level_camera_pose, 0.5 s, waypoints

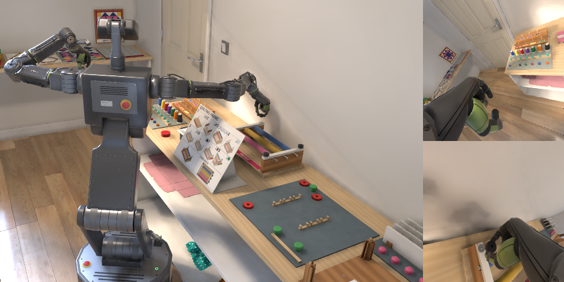R 333 895 2197, 0 100 0, 96 0 -28, 11, tips 15 28 124, 15 64 125, 7 45 63, -10 43 56, -22 42 51. L -639 689 2199, 1 100 0, -30 0 -96, 16, tips 17 -26 107, 17 -69 108, 6 -44 74, -10 -40 66, -22 -39 60. Base. Camera 1857, 3 44 90, 100 -6 0
R583724799500600500596500472011t500500500i500500500m500500500r500500500l500500500 L340672800501600500470500404016t500500500i500500500m500500500r500500500l500500500 B500500500

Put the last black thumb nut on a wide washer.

R584726799500600500596500472000t501512497i502488497 Lr500501500l501500500
